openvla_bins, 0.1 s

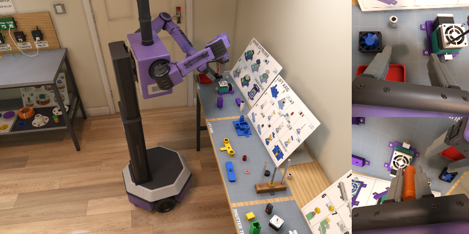R 288 -303 1846, 5 77 64, -60 -49 63, 20. L 255 -285 1956, 71 58 40, -11 64 -76, 70. Base. Camera 1119, -5 -77 -64

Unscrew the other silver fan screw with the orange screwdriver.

128 127 128 130 160 155 0 128 128 128 128 128 128 189 128 128 128
